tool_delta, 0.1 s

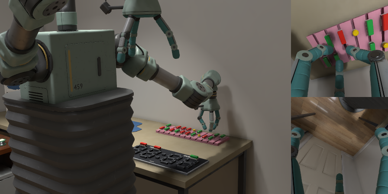R -9 83 913, 0 100 0, 61 0 79, 142, tips 0 -82 147, 71 41 147, -71 41 147. L 296 524 1712, -2 100 -1, -86 -1 50, 30, tips 0 23 147, 20 -12 146, -20 -11 146. Base. Camera 590, -1 21 98, 100 3 0

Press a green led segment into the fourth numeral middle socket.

R500500500 L469474509501499519501t500500500i500500500m500500500 B500500500
